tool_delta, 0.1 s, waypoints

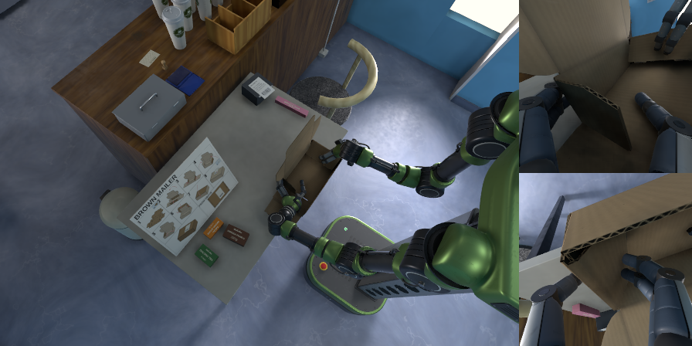R 366 1345 659, -41 90 17, -70 -19 -68, 40, tips 0 -27 145, 12 31 146, -12 29 146. L 198 1361 536, 5 11 99, 94 32 -8, 87, tips 0 52 146, 12 -52 147, -12 -52 147. Base. Camera 2170, 3 92 39, 100 -4 0

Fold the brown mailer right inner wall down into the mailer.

R500496508506495486494t500503500i500497500m500497500 L490505501500497505512t500513498i500502501m500500500 B500500500
